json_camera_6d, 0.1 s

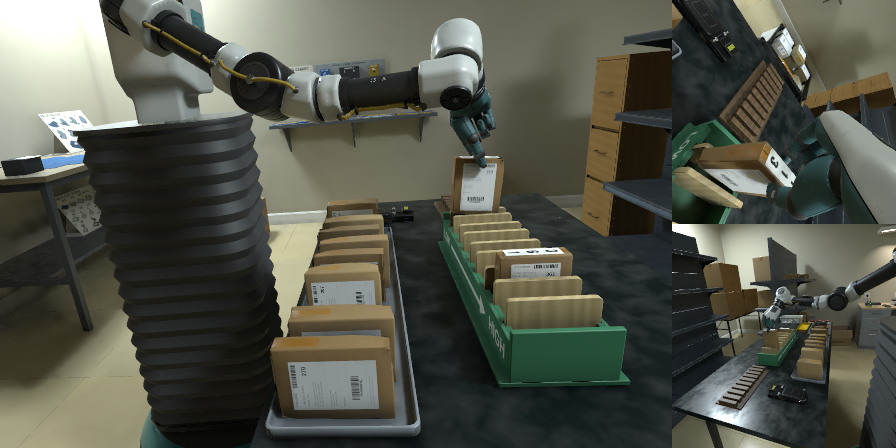R 264 -121 788, 45 85 26, 9 -34 94, 10, tips 14 29 125, 15 63 126, 7 44 66, -10 42 58, -22 41 53. Base. Camera 1093, -9 -95 -31
{"arm": {"position": [0.264, -0.121, 0.788], "rotation": [-0.888, 0.400, 0.227, 0.089, -0.335, 0.938], "gripper": 0.010, "thumb": [0.014, 0.029, 0.125], "index": [0.015, 0.063, 0.126], "middle": [0.007, 0.044, 0.066], "ring": [-0.010, 0.042, 0.058], "little": [-0.022, 0.041, 0.053]}, "base": [0.000, 0.000, 0.000]}

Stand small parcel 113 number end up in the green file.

{"arm": {"position": [0.267, -0.118, 0.788], "rotation": [-0.887, 0.401, 0.229, 0.091, -0.333, 0.938], "gripper": 0.000, "thumb": [0.014, 0.036, 0.123], "index": [0.016, 0.056, 0.124], "middle": [0.007, 0.044, 0.066], "ring": [-0.010, 0.041, 0.059], "little": [-0.021, 0.041, 0.053]}, "base": [0.000, 0.000, 0.000]}
